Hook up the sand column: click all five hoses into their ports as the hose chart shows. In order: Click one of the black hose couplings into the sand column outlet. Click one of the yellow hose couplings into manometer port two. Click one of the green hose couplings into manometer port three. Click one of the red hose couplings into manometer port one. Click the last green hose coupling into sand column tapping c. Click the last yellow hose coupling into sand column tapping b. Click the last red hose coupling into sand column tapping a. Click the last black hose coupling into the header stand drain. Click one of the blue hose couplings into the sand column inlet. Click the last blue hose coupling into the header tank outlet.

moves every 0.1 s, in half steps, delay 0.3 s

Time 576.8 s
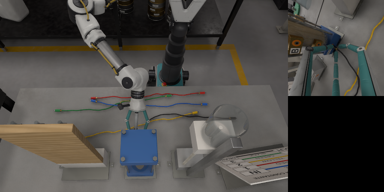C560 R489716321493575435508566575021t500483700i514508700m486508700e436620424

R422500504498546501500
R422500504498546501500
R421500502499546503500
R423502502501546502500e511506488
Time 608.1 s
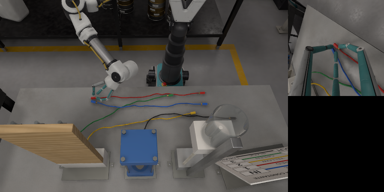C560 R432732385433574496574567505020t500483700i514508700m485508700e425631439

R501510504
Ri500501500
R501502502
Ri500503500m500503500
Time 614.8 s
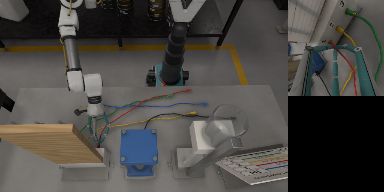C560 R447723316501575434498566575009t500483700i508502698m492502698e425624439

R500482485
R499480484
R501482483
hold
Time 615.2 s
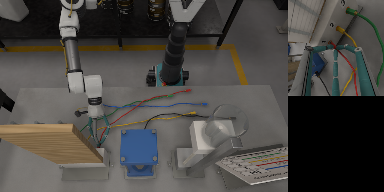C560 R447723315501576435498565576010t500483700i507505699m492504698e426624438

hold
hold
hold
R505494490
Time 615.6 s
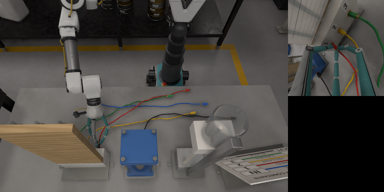C560 R446722314501576435498565576013t500483700i507508699m492507699e426624437

R505492488
R505488484
R507484481
R507484477
R507484477i486490495m516489494
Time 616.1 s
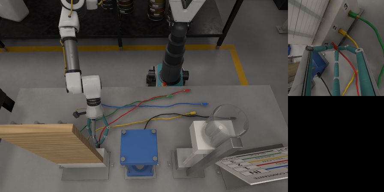C560 R446721313501576435498565576014t500483700i507509699m492508699e426624437

R505488477i486490495m516490494
R506492479
R505496482
R505500484
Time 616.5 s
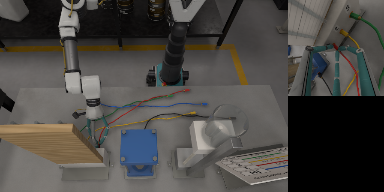C560 R446720312501577436498564576017t500483700i507512699m492511699e427624436

R505504496
R505502509
R504506518
R502508520
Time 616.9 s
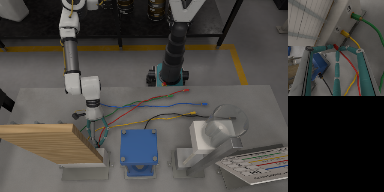C560 R446720311501577436498564577018t500483700i507513699m492512699e427625436

R502504518i485495495m515495495
R502502514i486498496m514499495
R502500512i486501496
Rm513501496
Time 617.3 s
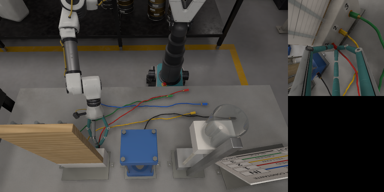C560 R446722313501576435498565576010t500483700i507505699m492505698e426625437

hold
hold
Ri508505500m492506501
R502496508i509506500m490507501
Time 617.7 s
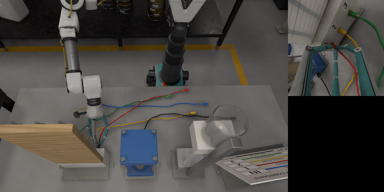C560 R446722314502575434498566575009t500483700i507504699m493503698e426625438

R502492508i510506500m489508501
R504480505i504502501m496502501
R503462516i499499500m501499500e490486516
R507444529500498500500m503498500e481478533
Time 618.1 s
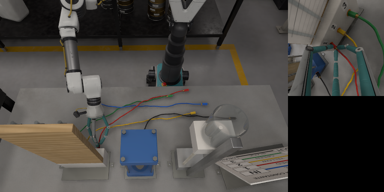C560 R446722314501575434498566575020t500483700i514509699m486509699e425625439

R526438555500486500500e471480553
R547446575500472500500i499499500
R566466582500460500500
R576486579500456500500
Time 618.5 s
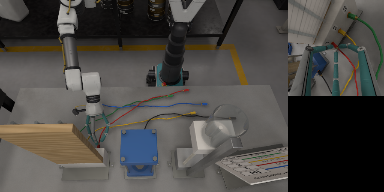C560 R446716317502575434498566575021t500483700i515509699m485509699e423621444

R580498571500452500500
R583504568499452498500
R582504566499452498500
R582504566499452498500
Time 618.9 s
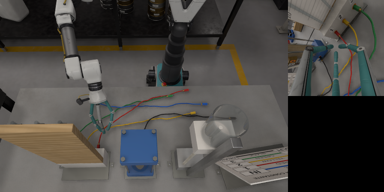C560 R455711328513575436484566574020t500483700i514508699m485508699e418621452

R582504566500452500500
R584504565499450498500
R584506565499450498500
R583506564499452498500
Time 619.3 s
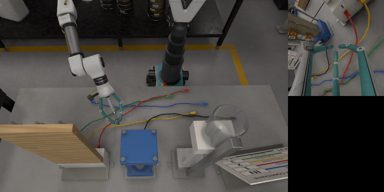C560 R469713339530575442465566567020t500483700i514508699m485508699e416625459

R583506564499452498500
R583506564500452500500e504512492
R583506564500450500500e506510486
R583508564500450500500e507508481
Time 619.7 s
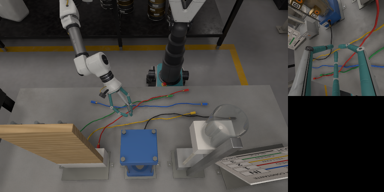C560 R484714351546575452448566554020t500483700i514508699m485508699e415628461

R583512562499452498500
R583512564499452498500
R585514563501452497500
R585514561500452500500
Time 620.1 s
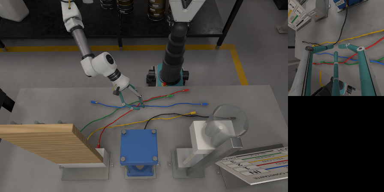C560 R500716363558575469434566535020t500483700i514508699m485508699e417630458

R587518560500452500500
R585520561500452500500
R583532562502454499500e528520445
R577544557502456499500
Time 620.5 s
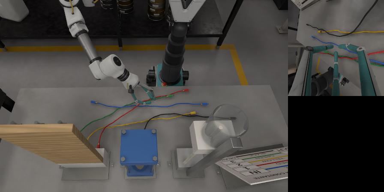C560 R514719374565575486427566516020t500483700i514508699m485508699e419633451

R560544544500466500500
R541536529500478500500
R523522518500488500500
R511512509
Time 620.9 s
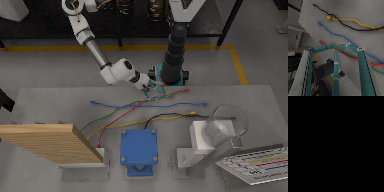C560 R526724384567575502425567499020t500483700i514508699m485508699e423635444

hold
R503500503
hold
hold
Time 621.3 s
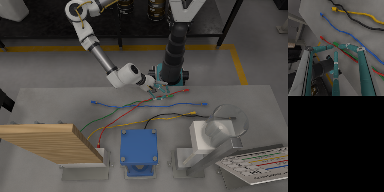C560 R531729388566574509426567491020t500483700i514508699m485508699e426638440

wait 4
R500498500
hold
hold
hold
R521498502500496500500
R539498502500494500500
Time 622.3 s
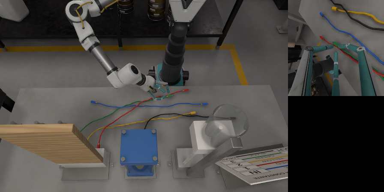C560 R531729388566574509426567491020t500483700i514508699m485508699e426638440

R556500503500492500500
R559500502500492500500
R560500504498492501500
R558502503498492501500
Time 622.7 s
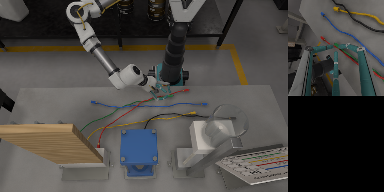C560 R536729388566574511426567489020t500483700i514508699m485508699e428639436

R551512502
R540522502500496500500e525514473
R524528503
R513526502
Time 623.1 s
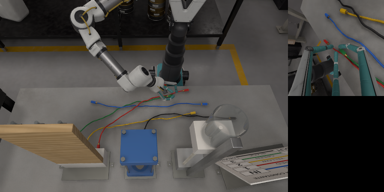C560 R545730389565575513427567485020t500483700i514508699m485508699e433641430

R505518503
R501510504
R497504509
R490502514
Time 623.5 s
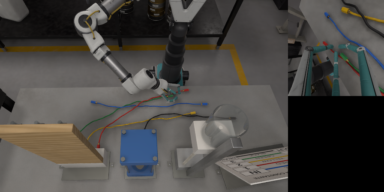C560 R548735389565574514427567485020t500483700i514508699m485508699e436643427

R478500511
R467500502m498503501
R461498496m498504502
R458498493m498505502
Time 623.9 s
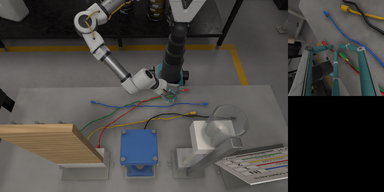C560 R547735390565574514427567485018t500483700i514508699m488505698e436643428

R457498491
R460500492m498506501
R468500493m498507501
R478500497
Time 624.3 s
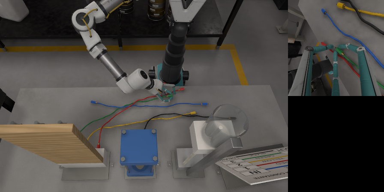C560 R541735389565574514427567485019t500483700i514508699m487505699e433643431

R489504499m498508501
R497508499
R502508499m498509501
Rm498510502
